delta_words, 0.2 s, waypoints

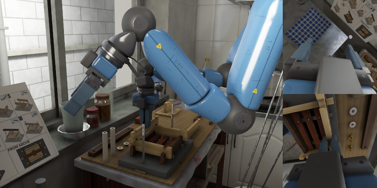R 19 366 967, 0 100 0, -88 0 47, 11. L -149 161 569, -64 76 -7, -11 0 99, 94. Base. Camera 496, 0 24 97, 100 -1 0

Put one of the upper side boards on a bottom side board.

R down 5 tipaway 0 close 11 L right 0 B500500500
